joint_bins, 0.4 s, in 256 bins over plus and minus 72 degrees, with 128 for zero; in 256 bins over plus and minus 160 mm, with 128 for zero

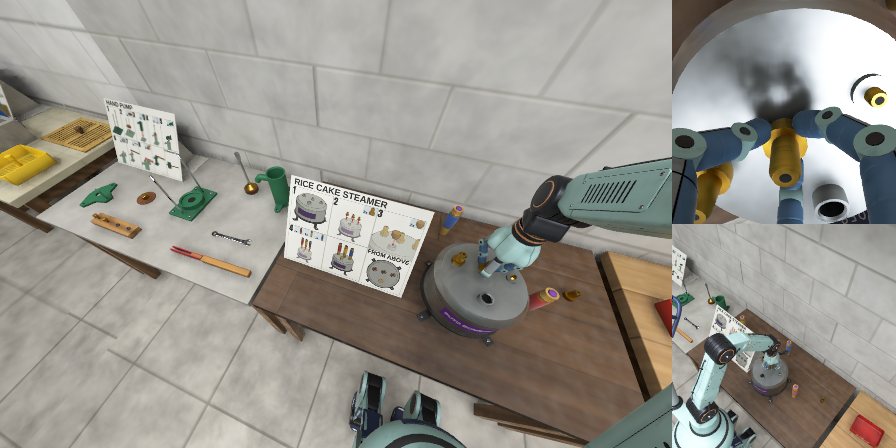R joints 7 13 112 2 46 143, 414 -48 189, -1 0 -100, -87 -49 1, 23, tips 0 -18 145, 20 4 146, -14 15 145. Torso joints 225. Base. Camera 45 234 723, 56 20 -81, 34 -94 0

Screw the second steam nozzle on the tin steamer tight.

128 128 128 128 128 128 43 127 106 140 164 132 151 106 156 151 128 128 128 128
